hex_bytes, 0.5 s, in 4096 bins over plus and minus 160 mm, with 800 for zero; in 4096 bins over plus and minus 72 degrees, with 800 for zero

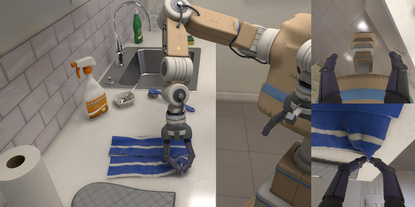R 29 629 566, 0 93 -36, 100 0 -1, 0, tips 0 2 144, 0 17 146. L 318 480 493, 0 100 0, -69 0 72, 126, tips 0 75 146, 0 -74 147. Camera 669, -4 56 83, 100 6 0

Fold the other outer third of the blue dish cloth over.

89777F65D81E650823FFF8008008008008008007FD8047FF800800800000800800800800800800
